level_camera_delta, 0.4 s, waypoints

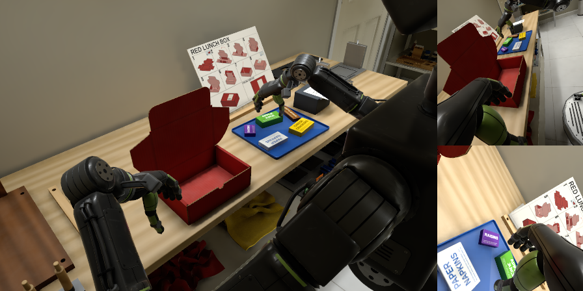R 168 573 1014, 10 97 22, -88 -1 47, 67, tips 15 6 124, 21 88 126, 4 88 125, -13 89 122, -27 90 109. L -124 521 492, 27 96 0, -28 8 -96, 75, tips 15 -1 124, 21 -92 125, 4 -91 125, -12 -92 122, -27 -93 108. Base. Camera 1482, -1 58 82, 100 3 0

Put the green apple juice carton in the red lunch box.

R510518566500550501501t500500500i500500500m500500500r500500500l500500500 L500500500500500500499t500499500i500500500m500500500r499500500l500500501 B500500500
